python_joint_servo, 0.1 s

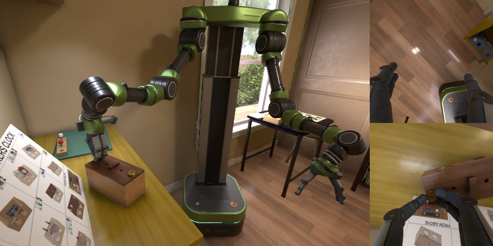R joints 27 47 54 -40 -106 -86, 614 -566 933, 1 1 -100, 65 76 1, 15, tips 0 -16 146, 12 15 146, -12 16 147. L joints 16 22 68 41 -100 58, 613 282 767, 22 -6 -97, -25 -97 0, 126, tips 0 75 145, 12 -74 147, -12 -74 147. Torso joints 615. Base. Camera 1159 -273 1258, -94 2 -34, 1 100 3
right.servo_j([0.472, 0.825, 0.936, -0.698, -1.857, -1.508])
right.gripper.move(0.015)
right.move_thumb(0.000, -0.016, 0.146)
right.move_index(0.012, 0.015, 0.146)
right.move_middle(-0.012, 0.016, 0.147)
left.servo_j([0.279, 0.385, 1.181, 0.713, -1.739, 1.015])
left.gripper.move(0.126)
left.move_thumb(0.000, 0.075, 0.145)
left.move_index(0.012, -0.074, 0.147)
left.move_middle(-0.012, -0.074, 0.147)
torso.move(0.615)
base.move(0.000, 0.000, 0.000)

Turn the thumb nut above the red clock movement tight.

right.servo_j([0.476, 0.878, 0.853, -0.687, -1.953, -1.351])
right.gripper.move(0.013)
right.move_index(0.012, 0.015, 0.147)
right.move_middle(-0.012, 0.014, 0.147)
left.servo_j([0.279, 0.384, 1.185, 0.714, -1.741, 1.016])
